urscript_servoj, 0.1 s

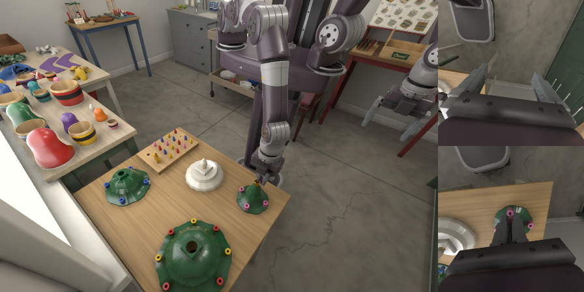R joints -46 73 7 71 -1 28 48, 394 153 851, 1 0 -100, 3 100 0, 12. L joints 66 7 29 127 0 18 -74, 162 422 1051, 0 -1 -100, 12 99 -1, 94. Torso joints 835. Base. Camera 831 242 1429, -60 -38 -70, -54 84 1
servoj([-0.7978, 1.2789, 0.1248, 1.2378, -0.0089, 0.4941, 0.8404]) # right
rq_move(222) # right
servoj([1.1602, 0.1282, 0.5044, 2.2110, 0.0031, 0.3077, -1.2881]) # left
rq_move(0) # left
set_torso([0.835])
set_base([0.000, 0.000, 0.0000])

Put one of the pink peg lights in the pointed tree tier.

servoj([-0.7957, 1.2859, 0.1238, 1.2311, -0.0088, 0.4946, 0.8384]) # right
rq_move(230) # right
